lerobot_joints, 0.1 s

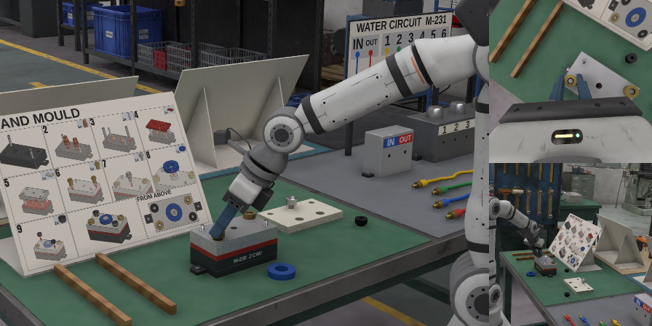R joints -35 -4 123 1 29 0, 443 269 90, 43 30 -85, 57 -82 -1, 24. Torso joints 261. Base. Camera -574 1113 624, 71 -63 -30, -66 -75 1
{"j1.pos": -35.0, "j2.pos": -3.9, "j3.pos": 123.4, "j4.pos": 0.6, "j5.pos": 28.9, "j6.pos": -0.3, "grip.pos": 22, "t1.pos": 261.5, "forward.pos": 0.0, "left.pos": 0.0, "turn_left.pos": 0.0}

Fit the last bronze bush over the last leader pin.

{"j1.pos": -35.0, "j2.pos": -3.5, "j3.pos": 124.1, "j4.pos": 0.6, "j5.pos": 27.8, "j6.pos": -0.3, "grip.pos": 1, "t1.pos": 261.5, "forward.pos": 0.2, "left.pos": 0.0, "turn_left.pos": 0.0}
